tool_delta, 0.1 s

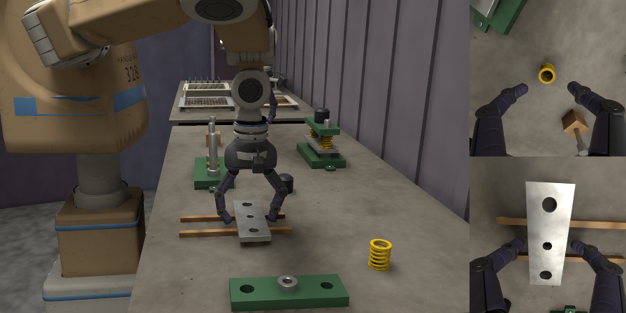R 28 338 722, 0 100 1, -100 0 -8, 66, tips 0 -42 146, 0 41 147. L 78 273 1224, 0 100 0, -70 0 -72, 56, tips 0 36 146, 0 -36 146. Base. Camera 360, 0 30 95, 100 0 0

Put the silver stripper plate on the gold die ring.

R500500504500500500501t500499500i500500500 L500500500500500500501t500500500i500500500 B500500500
